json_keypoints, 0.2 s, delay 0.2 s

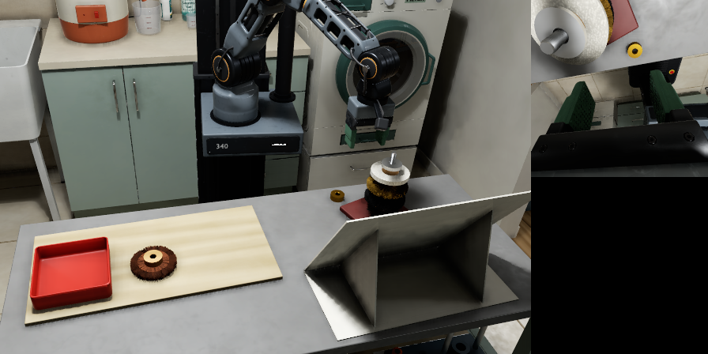R 463 280 203, 0 0 -100, 11 -99 0, 68. Camera 1489 -114 814, -82 12 -57, 12 99 4
{"arm": {"points": [463.0, 280.1, 323.0, 458.1, 323.7, 203.0, 468.0, 236.5, 203.0]}}

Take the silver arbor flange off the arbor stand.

{"arm": {"points": [515.0, 331.5, 333.4, 509.8, 374.9, 213.4, 519.6, 287.8, 213.5]}}
